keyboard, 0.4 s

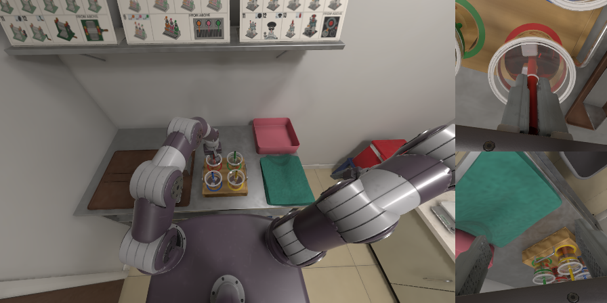R 456 620 264, -32 93 17, -49 -1 -87, 94. L -85 758 511, -2 100 9, -99 0 -17, 11. Base. Camera 927, 0 81 59, 100 0 0

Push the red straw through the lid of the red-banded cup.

L> z27
